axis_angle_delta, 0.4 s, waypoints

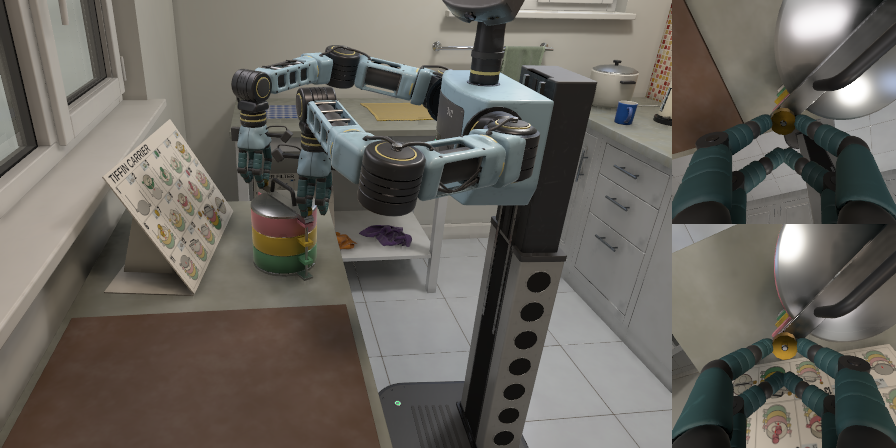R 547 -75 173, 0 0 -100, 25 97 0, 18, tips 19 -16 131, 19 18 132, -19 5 127, -19 -5 127. L 411 98 174, 0 0 -100, -25 -97 0, 18, tips 19 17 130, 19 -18 131, -19 -5 127, -19 5 127. Base. Camera 441 1114 636, -7 -90 -44, -100 6 2

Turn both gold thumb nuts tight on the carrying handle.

right position: -0.2 -0.5 0.0; rotation: 0.00 0.00 -1.00 20.0; gripper: 0.4; thumb: 0.0 2.5 -1.2; index: 0.0 -3.6 -1.9; middle: 0.0 -1.9 -1.2; ring: 0.0 1.9 -1.2
left position: 0.3 0.6 0.0; rotation: 0.00 0.01 -1.00 19.7; gripper: 0.4; thumb: 0.0 -2.6 -1.3; index: 0.0 3.8 -2.3; middle: 0.0 2.5 -1.8; ring: 0.0 -2.5 -1.8
base: 0.0 0.0 0.0
